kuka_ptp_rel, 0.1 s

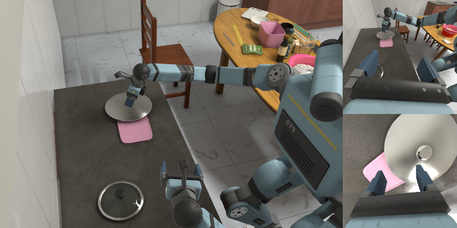R joints 38 55 -21 88 -128 93 36, 645 -583 120, 30 -9 -95, -44 -90 -5, 71. L joints 54 14 -27 91 -74 82 -52, 612 45 342, -21 -95 -21, -96 24 -13, 94. Torso joints 237. Camera 843 612 1141, -24 -69 -68, -96 29 4

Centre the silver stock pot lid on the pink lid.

R: PTP_REL {A1 0.03, A2 0.31, A3 0.13, A4 -1.17, A5 0.13, A6 -0.52, A7 -0.63}
